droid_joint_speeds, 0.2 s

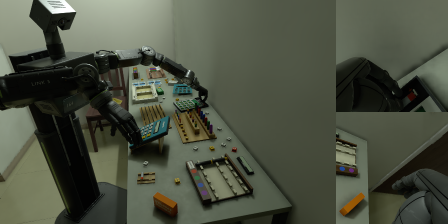R joints 120 55 -110 116 74 -69 65, 527 -200 291, 0 0 -100, 100 0 0, 81, tips 13 -10 103, 18 89 104, 3 90 105, -11 90 102, -24 88 86. L joints 87 73 -125 60 76 -28 53, 488 664 37, 0 0 -100, -71 -70 0, 2, tips 13 -33 105, 20 -47 105, 5 -46 105, -8 -34 56, -18 -32 50. Torso joints 705. Base. Camera 901 -619 640, -42 79 -45, 89 44 -7

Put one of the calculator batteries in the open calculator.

[0.00, 0.00, 0.00, 0.00, 0.00, 0.00, 0.00, 0.00, 0.000, 0.000, 0.000, 0.000, 0.000, 0.000, 0.000, 0.000, 0.000, 0.000, 0.000, 0.000, 0.000, 0.000, 0.000, -0.09, -0.05, 0.00, -0.06, 0.03, 0.07, 0.02, 1.00, 0.000, -0.014, 0.001, 0.000, 0.017, 0.001, 0.000, 0.007, 0.001, 0.000, 0.000, 0.000, 0.000, 0.000, 0.000, 0.000, 0.000, 0.000, 0.00]
